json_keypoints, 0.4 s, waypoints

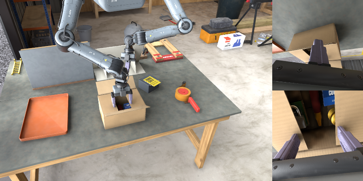R 401 -163 143, 9 -1 -100, 12 99 0, 94. L 180 -35 210, 33 -26 -91, 63 78 1, 0. Base. Camera 1311 -503 999, -71 34 -62, 42 91 1
{"right": {"points": [390.7, -161.1, 262.5, 394.2, -219.2, 143.1, 408.0, -106.1, 142.9]}, "left": {"points": [140.1, -3.7, 319.4, 185.9, -26.8, 210.5, 173.3, -42.4, 210.3]}, "base": [0.0, 0.0, 0.000]}

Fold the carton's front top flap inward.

{"right": {"points": [390.3, -161.0, 261.7, 393.8, -218.7, 142.1, 407.7, -105.6, 142.2]}, "left": {"points": [156.8, -13.5, 270.5, 203.2, -36.1, 161.7, 191.0, -52.1, 161.7]}, "base": [0.0, 0.1, 0.000]}
